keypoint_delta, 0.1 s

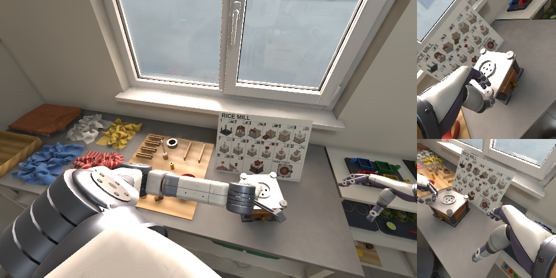R 469 532 278, -43 90 -8, -17 0 99, 96, tips 15 -12 123, 21 106 124, 4 106 125, -13 107 122, -28 104 102. L 153 622 310, 1 100 0, -52 1 -86, 30, tips 15 -24 124, 24 -70 126, 7 -70 125, -10 -40 66, -21 -39 59. Base. Camera 755, 0 69 72, 100 0 0

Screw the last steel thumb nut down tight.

R500500500t500500500i500500500r500500500l500500500 L501500498516500490479501512t500500500i500500500m500500500r500499500l500500500 B500500500
